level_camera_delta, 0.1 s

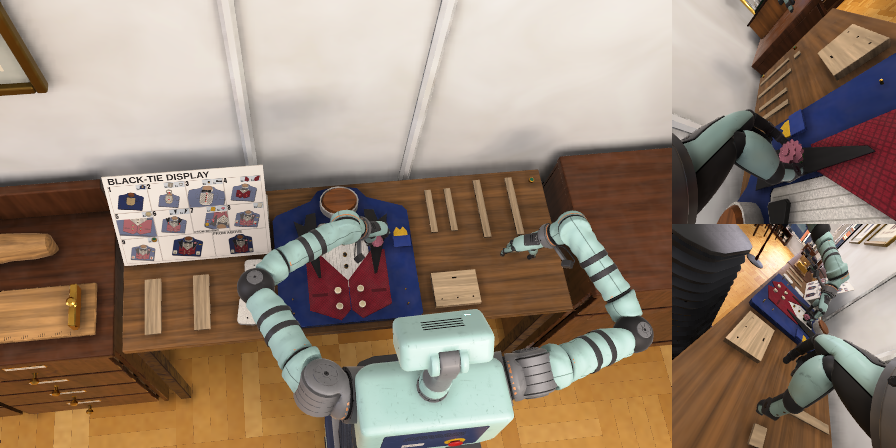R 550 1762 692, 0 100 -1, -100 0 10, 40, tips 13 3 104, 12 76 105, 6 36 63. L 176 1830 760, 2 100 2, -88 3 -47, 18, tips 13 -18 105, 13 -60 105, 6 -37 56. Base. Camera 2761, 3 91 40, 100 -3 0

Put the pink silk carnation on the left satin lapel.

R502501500500500500501t500500500i500501500m500500499 L502500500500500500485t500494499i501505499m500500500 B500500500
